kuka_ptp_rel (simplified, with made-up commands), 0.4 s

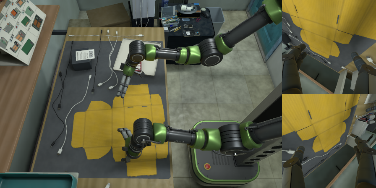R joints -4 32 71 -4 -84 -75, 739 -105 950, 36 59 -72, -6 78 62, 126, tips 0 -75 146, 12 74 147, -12 74 147. L joints -2 27 78 -19 -88 -72, 718 183 933, 44 -35 -83, -7 90 -42, 119, tips 0 68 146, 12 -68 147, -12 -68 147. Torso joints 677. Base. Camera 623 476 1890, 1 -51 -86, -100 -1 -1

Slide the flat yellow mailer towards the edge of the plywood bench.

R: PTP_REL {A1 -0.02, A2 0.13, A3 1.20, A4 0.01, A5 -1.32, A6 -0.08}
L: PTP_REL {A1 0.05, A2 0.14, A3 1.19, A4 0.02, A5 -1.23, A6 -0.47}
SET_torso({t1 -33.7})
